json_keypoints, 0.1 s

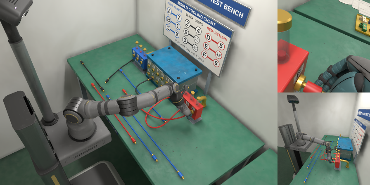R 615 -198 93, 40 15 -90, -11 -97 -21, 10, tips 12 26 104, 20 50 106, 5 48 105. Base. Camera -97 -788 1190, 38 58 -72, 84 -55 0
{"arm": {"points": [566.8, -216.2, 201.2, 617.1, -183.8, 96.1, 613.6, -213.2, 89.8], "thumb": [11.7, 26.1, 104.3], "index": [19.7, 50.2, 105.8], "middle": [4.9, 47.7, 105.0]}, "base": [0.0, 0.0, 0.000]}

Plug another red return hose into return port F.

{"arm": {"points": [577.2, -208.5, 201.4, 627.6, -182.1, 95.3, 624.9, -201.4, 91.1], "thumb": [15.1, 51.6, 93.8], "index": [17.8, 34.7, 99.8], "middle": [4.4, 36.2, 99.0]}}
